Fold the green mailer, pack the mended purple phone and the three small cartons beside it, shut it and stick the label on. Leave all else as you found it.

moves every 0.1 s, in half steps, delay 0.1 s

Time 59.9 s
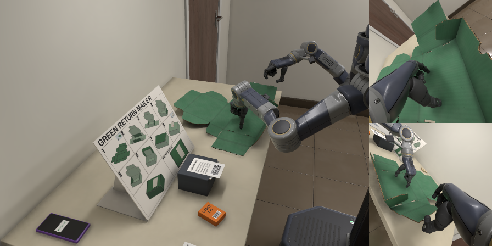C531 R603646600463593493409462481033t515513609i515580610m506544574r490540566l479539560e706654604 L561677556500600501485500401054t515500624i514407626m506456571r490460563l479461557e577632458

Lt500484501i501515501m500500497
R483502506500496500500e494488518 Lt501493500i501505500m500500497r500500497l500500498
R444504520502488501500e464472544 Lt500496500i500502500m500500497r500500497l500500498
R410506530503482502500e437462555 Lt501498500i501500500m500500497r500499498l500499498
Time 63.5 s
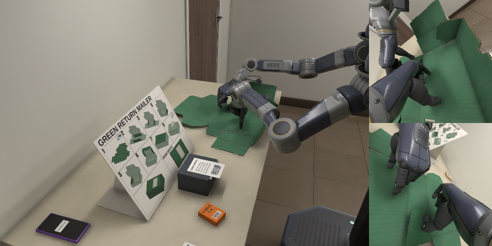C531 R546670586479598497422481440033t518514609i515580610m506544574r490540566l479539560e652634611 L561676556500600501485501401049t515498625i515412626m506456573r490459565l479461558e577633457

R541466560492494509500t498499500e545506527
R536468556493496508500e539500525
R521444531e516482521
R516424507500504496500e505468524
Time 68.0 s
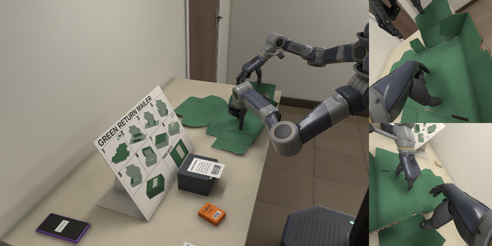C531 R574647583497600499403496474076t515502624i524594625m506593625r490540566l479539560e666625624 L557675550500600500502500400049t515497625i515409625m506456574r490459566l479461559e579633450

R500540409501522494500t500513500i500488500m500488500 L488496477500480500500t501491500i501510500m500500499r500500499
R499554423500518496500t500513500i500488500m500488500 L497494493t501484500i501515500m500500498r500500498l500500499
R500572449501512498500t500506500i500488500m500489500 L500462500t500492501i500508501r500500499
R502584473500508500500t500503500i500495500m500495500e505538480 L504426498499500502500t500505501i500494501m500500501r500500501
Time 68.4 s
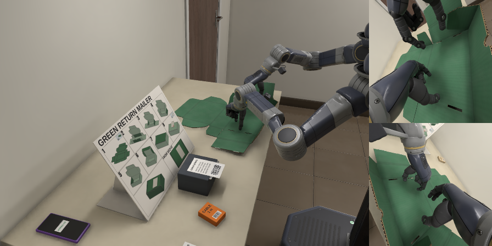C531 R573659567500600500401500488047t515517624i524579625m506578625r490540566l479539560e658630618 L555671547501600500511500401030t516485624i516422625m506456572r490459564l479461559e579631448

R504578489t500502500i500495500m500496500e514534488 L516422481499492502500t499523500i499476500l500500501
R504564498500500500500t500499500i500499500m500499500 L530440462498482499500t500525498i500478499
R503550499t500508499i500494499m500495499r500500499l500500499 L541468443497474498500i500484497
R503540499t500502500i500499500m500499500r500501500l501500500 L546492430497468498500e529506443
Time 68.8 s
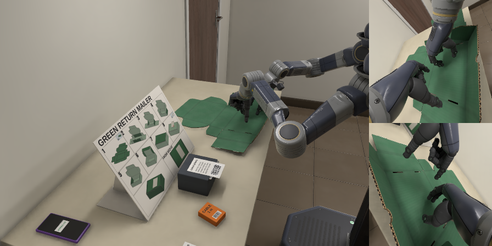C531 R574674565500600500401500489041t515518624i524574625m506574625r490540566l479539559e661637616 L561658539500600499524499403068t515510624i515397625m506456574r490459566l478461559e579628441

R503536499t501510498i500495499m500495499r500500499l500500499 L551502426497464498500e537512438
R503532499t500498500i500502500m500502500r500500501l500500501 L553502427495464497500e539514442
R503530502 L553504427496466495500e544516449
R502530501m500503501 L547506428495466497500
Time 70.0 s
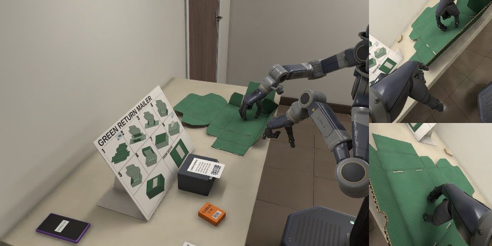C531 R574676565500600500401500489038t514521625i524574625m506574625r490540566l478539560e662637615 L587671498507600495580492441072t515512623i515395623m506456574r490459566l478461559e615638410

Rt502495501 L471546513
L459504515500502500500
Rm501502501 L454486519500504500500
Rt502495501 L454486522500504500500
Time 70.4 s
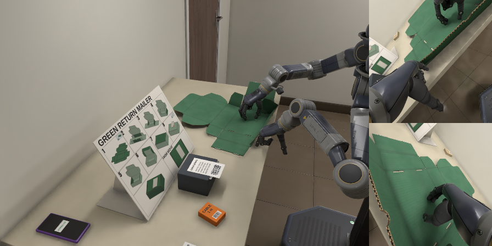C531 R574676565500600500401500489039t514520624i524573626m506575625r490540566l478539560e662638615 L579675502507600494579491439072t515512623i515395623m506456574r490459566l478461559e611640413

L458490528500506500500
Rt502495501i500505500 L460494532502508501500
L469496540502508501500
Rt502494501i500505500 L479494543501506503500t500499500i501500500
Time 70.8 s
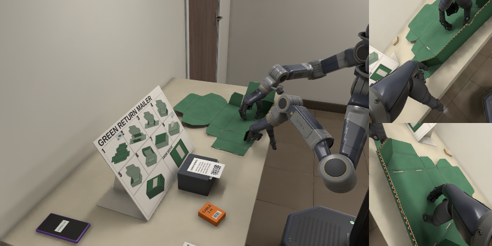C531 R573676565500600500401500489040t515520624i524576626m507574625r490540566l478539560e662638615 L571673508506600495576492435071t515512623i515395624m506456574r490459566l478461559e602639419

L494488541502500504500
L507480535504492505500t500497501i501504501
Rt503495501m500503501 L515478534504488505500i500505502
Ri500501501 L516480533504486505500t500493501i500508502e474504536
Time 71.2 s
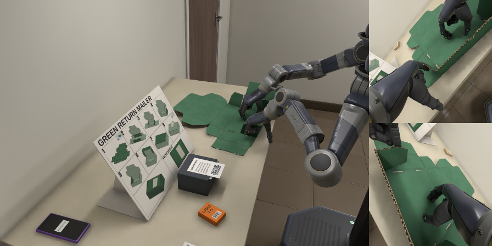C531 R573676565500600500401500489041t515519624i524577625m507574625r490540566l478539560e662638615 L572670516504600497579495438067t515510624i516399625m506456574r490459566l478461559e596641427

Rm499503501 L515480534502486504500t500489502i500511502
L516482535502484504500t500479503i500520502m500500497r500500497l501500497
Ri500501500 L516484535502484504500t500469501i501530499
Ri500500499 L516490535502484504500t501468498i502530497m500500497r500500497
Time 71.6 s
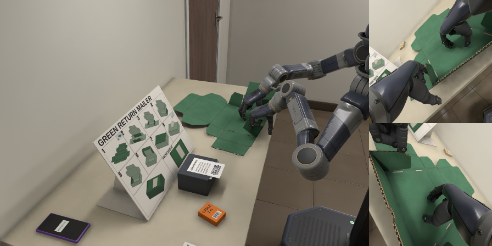C531 R573676565499600500401499489041t515519624i524576626m506575626r490540566l478539560e662638615 L575666524501600500585499448034t515488627i515422627m506456572r490459563l479461557e590642437

L507508535501490503500t502473495i503524494m500500497r500500497l501500498
Rm500502500 L498524531t502478493i502520493m500500497l501500498
Rt502498500m500501500 L496522523i502513495m500500497r500500497l500500498
Rt501506499i500497500m500497499r500500498l500500499 L496512519t502487494i501507494m500500497r500500497l500500498
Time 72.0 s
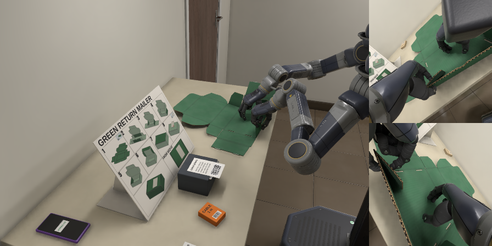C531 R573676565500600500401500489041t515519624i524576625m506575625r490540566l478539560e661638615 L576669530500600500588500452000t515464622i518446621m506456568r490460561l479461555e589644444

Rt501512498i499494500m500493499r500500497l501500497 L498506515t503491496i501502496m500500497l500500498
Rt502520496i499490499m500490498 L501506514t503492497m500500497r500499497l500499498
Rt502524495i499488498m500491497r500500497l501501497 Li501503497m500500497
Rt502520496i500489498m500496498r500500497l501500497 Lm500499498r499499498l500499499
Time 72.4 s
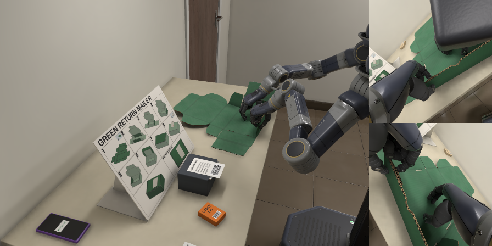C531 R573677565498600499401498489023t515532622i523574625m506566623r490540563l479540557e662638615 L575669532500600500588500452000t514462621i518444619m506456564r491459557l479460552e588644446

Rt501503500i500492500m500502501r500500497 Lt504493497i500503497r499499499l500499499
Rt499480504i501502502m500510503r500501503l500500502 L502498501m500499499
R503500502500500500500l500500502 L503498502500500500500t505491494i501507492r500498499l500499499
R502500501t499482504i500503502 Lt506487482i504513476
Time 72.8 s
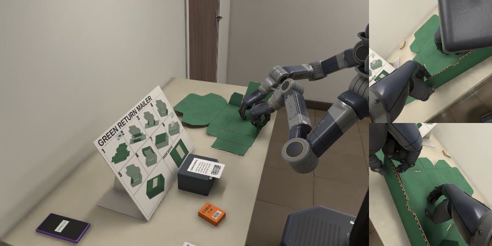C531 R573676565496600499401496489029t516529622i524573625m506573625r490541564l479540557e663639615 L575669532500600500588500452000t516462620i518444617m506455563r490458556l478459551e588644446

Rt499485503i500502501r500500502l500500502 Lt504488472i504512478
Rt500489502 Li502508487
Rt500489501i500499499 Lt503480477i501509496
Rt501489501 L500494500t504471477i502517498
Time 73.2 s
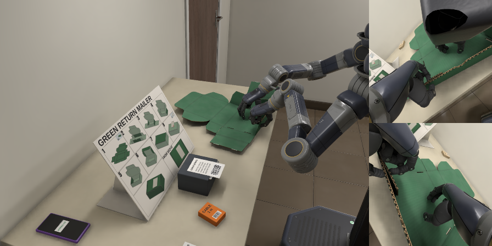C531 R572675565496600499401496489037t514522624i524575626m506574625r490541566l479540559e663638615 L575670532500600499588500452000t519465610i521447602m506454560r490457556l478458551e588644446

Rt501488501 Lt502475483i500514500
Rl500499501 Lt502478486i500509502
Lt501481487i500505499
Lt500485490i500504498
R507518500501500498500 L494490490t500488492i501503498m500501501
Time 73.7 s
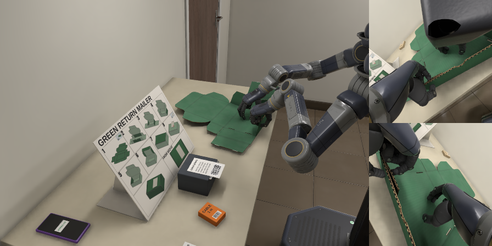C531 R572675565497600499401497489040t515519624i524574625m506574625r490541566l479539560e662638615 L575670532500600500588500452000t518466611i519449609m506454562r490457556l478458551e588644446

R511532502501500494500 L486480477t500489493i501502498r500501501l500500501
R513534501 L482466471500502500500t500496498i500502498r500500501
R511532502502500497500t500490501 L484456472499506497500t500505502i500501499m500499499r500500499l500500499
L488452477499508497500t500507502i499499500r500499499l500500499
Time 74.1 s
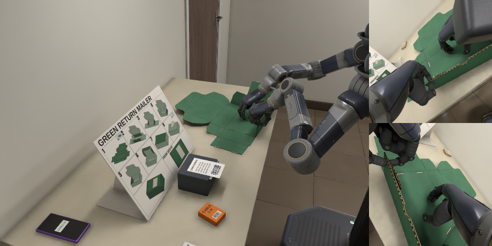C531 R573676565499600499401499489037t515522624i524574625m506574625r490541566l479539560e662638615 L573665528500600500587500451000t518463609i519447610m506455563r490457557l478458552e588642441

Rt500487501 L491452480499508497500t500508501i499496500
Rt500487502 L495466488t500508498i499489499m500500502r500502503l500500501e485478494
L499486497498502499500t499511497i498483498m500503505r500502506l501502505
Rt500487502i500501501m501501501 L500498500t497515500i497478500m500502508r500501504l501502504
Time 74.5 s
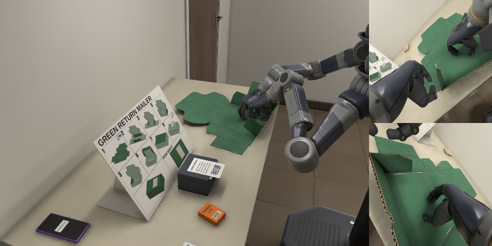C531 R573676565499600499401499489038t515521624i524573625m506574625r490541566l479539560e662638615 L571656524501600500585499447010t518473609i518440609m506454563r490458557l478458551e586638439

Lt496517507i497479508m500500506r500503504l501502506
Rt500486502 Lt497511506m500500506r500502504
Ri500502500m500501500 Lm500500504l500500504
R511532502t500485501i500503500 Li500499500m500501503
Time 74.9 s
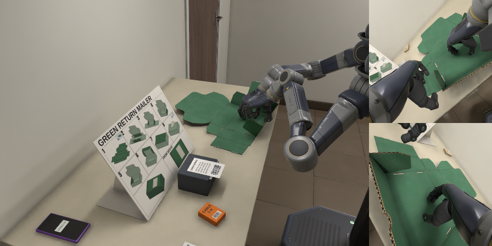C531 R572676565499600499401499489038t515521624i524573626m507574625r490541566l479539560e662638615 L571656524501600499585499447038t515489614i515417615m506456571r490461563l479461557e586638439

R511520502t500479500i500507500m499506500 L495500492503508502500r500500502
R509502501t499482500i500501500m500502500 L488500481509522508500t501499499i501501499m500500501r500499502
R490492513504494500500t499479500i500503500m500503500 L484498472513530510500i500501499
R457486530510484503500t500492499i500499500m500500501e476466509 L484498467514532511500i500501499
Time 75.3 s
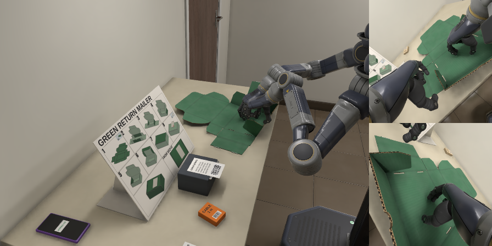C531 R573676566501600500401501488056t515506625i524577626m506577625r490541566l479539560e661637615 L569656521498600504578504438038t515490614i515416615m506457574r490460566l478461559e593640430

R437482539513478505500t500508500m500499500e464456506 L484498467514532511500t500497500i500503500
R432484543513478505500i500497500m500497500e462460501 L484500467515532509500t500499499i500501499
R437490539511478504500t500512500e464468497 L482502468514532508500t500498500i500502500
R445496535509480505500t500505500i500499500m500499500e467476492 L482502468514532511500t500494499i500505499m500500498r500500498l501500498
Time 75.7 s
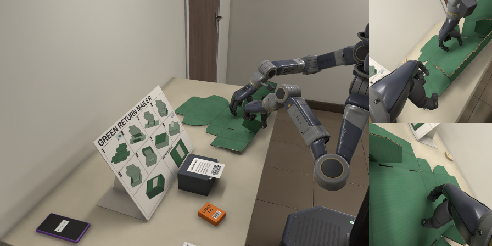C531 R559673575498600509404500473051t515510625i524576626m506576625r490541566l479539560e652628616 L564656515493599516561517422035t515488613i515419614m506456574r490460566l478461559e607641417

R462508524507486504500t501510499i499494499m500494499r500500499l500501499 L483504469514532511500t500499500i500501500m500500499r499500500l501500500
R483524513t500503500i500499500m500499500r500499500 L483506469514532511500t500494499i501506499m500500498r500500498l500500499
R497532505t500503500i500499500m500499500 L482518468514532511500t500502500i500498500m500500501r500500501l500500501
R502532501t500501500i500503500m500502500r500500501l501500501 L482536468513532510500t501496499i501504499m500500499r500500499l500500499
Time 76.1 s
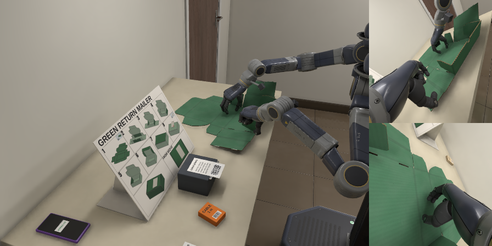C531 R551676580495599513406500465039t515518624i523571625m506573625r490540566l478539559e650628614 L560657508491595528538530413029t515484613i515423614m506456573r490460565l479461558e618642412

R504534500501500498500i501505501 L487556478511526509500t501490497i501510496m500500497r500500497l500500497
R503534502i501506501m500501500 L492576490506514506500t500501499i500499500m500500501r500500501l500500501
Rt501502500 L496578500502506501500t500497498i500501499m500500499r500500499l501500500
Rt501503500i502507501 L497566501t500505496i500494496m500500503r500500502l500500502e518520513
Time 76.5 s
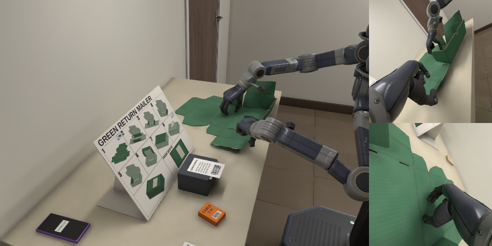C531 R551676579494599513406499465040t514517624i523570624m506574625r490540566l479539560e649628613 L558670504491593537523538410023t516480611i516426612m506457572r490460564l478461558e625649416

Ri502508502 L499542502t500506498i500494498l500500501
Rt501504501i502509502 L499516502i499494500r500500502
Ri502510502 L499504502i499496501
Rt501505500i502511502 Lt500502501
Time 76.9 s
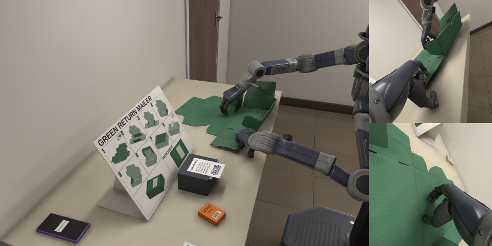C531 R551676580494599513406499465040t515518624i523571624m506574625r490540567l479539560e649628614 L558678504491593537523538410032t515486609i515420610m506456574r490460566l478461559e626650417

Rt501504500i502511502 Lt500502501
Rt501504500i502512502
Rt501505500 L493502503
Ri502513502 L483502509
Ri502513502 L472502516t499502500
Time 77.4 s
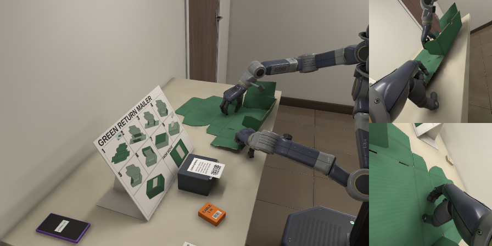C531 R552676580494599513406499465039t515519624i523571625m506574625r490540567l479539560e650628614 L557677505491593536523537410034t516487610i515419610m506456574r490460566l478461559e626650417

Ri502514502 L467502520500500500500
R502526501t501500500i502519501m500504500 L469502517
R502496501i503520501 L482502510
R509470496499502497500m500502500e498482511 L492502505
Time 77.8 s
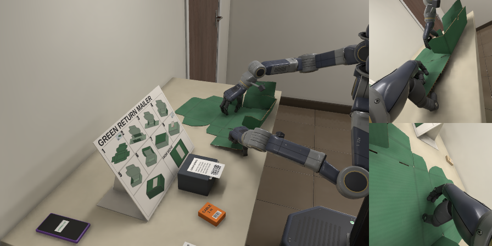C531 R552676580495599513407500464046t516519625i525583626m506577625r490540567l479539560e650628614 L551678508491593536523537410035t515488609i515419610m506456574r490460566l478461559e618650419

R536468479495512497500t499498500i501505499 Lt500500501
R567484465492522498500t499499500i498501499m500498500
R580498459489528498500i498492499
R578504463488528497500t500501500i498489500m500498500 L504502500
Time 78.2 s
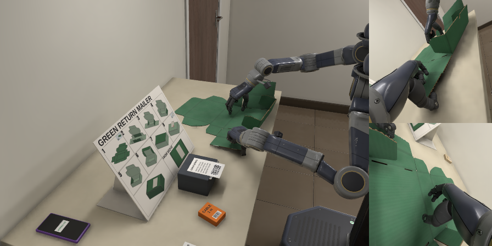C531 R563672573498600507402499478049t515518625i524588625m506576625r490540567l479539560e656631617 L551677508491593536523537410034t515487610i515419610m506456574r490460566l478461559e618650419

R568506468489524496500t500501500i499488500e535528500
R556510473490518497500t500505499i500499500m500498500r500500499l500500499e527522498
R536520482494512499500t501518496i500496499m500491498r500500497l500500498
R520530491t500503500i500497500m500498500r500500499l500499500
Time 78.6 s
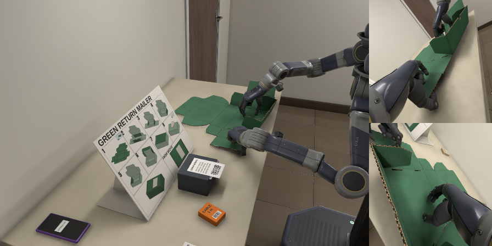C531 R575674567499600500400499493036t515525623i524579625m506572625r490540565l479539559e663637616 L551678508491593536523537410034t515487610i515419610m506456574r490460566l478461559e618650419

R508532495t501510498i499490499m500495499r500500498l500500499
R503530499t499488502i500498500m500505501r500500501l500500501 L503494502
R504530500t500488502 L507462509500498500500t501501500
R504530500500500496500t500487502i501499501 L509430517500496500500e477474484
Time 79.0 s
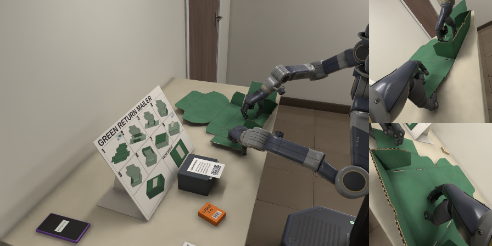C531 R575676566498600500400498493031t515528623i523575625m506572625r490540565l479539559e665639615 L551674509491593536523537410035t515488610i515419610m506456574r490460566l478461559e618649418

Rt500485503 L513420529500494500500e471470483
Rt500484502m500503501 L519424539500492500500e468472488
Rt500484502 L525430548500490500500t501499499
Rt500483502 L530438555500490500500
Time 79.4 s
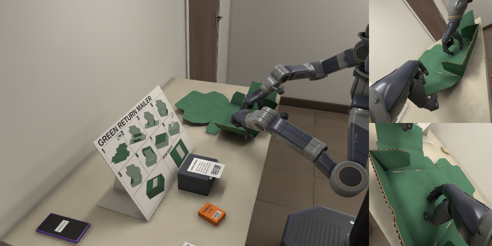C531 R575676566498600499400498493033t515525623i523573625m506574625r490540566l479539560e664639615 L555658516489593535529537412035t516488610i515419610m506456574r490460566l478461559e610642416

Rt500482502 L535450563502490501500
Rt500481502i501503500m500502501 L538460569502488501500
Rt500479502 L542474574500490500500t500499500
Rt500478502 L541484568500494500500
